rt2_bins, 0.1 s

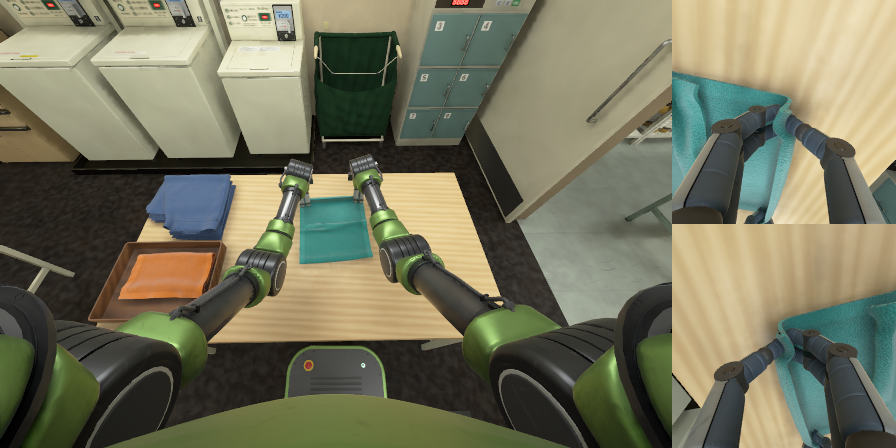R 746 -93 830, -6 0 -100, -100 7 6, 0, tips 0 -7 146, 12 10 147, -12 10 147. L 726 127 829, -5 -1 -100, 98 17 -5, 0, tips 0 7 145, 12 -10 147, -12 -10 147. Base. Head 0 57. Camera 125 0 1619, 53 0 -85, 0 -100 0

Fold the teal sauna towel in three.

0 123 128 134 128 127 128 255 128 128 128 128 128 128 128 128 128 123 128 134 130 126 128 255 128 128 128 128 128 128 128 128 128 128 128 128 128 128
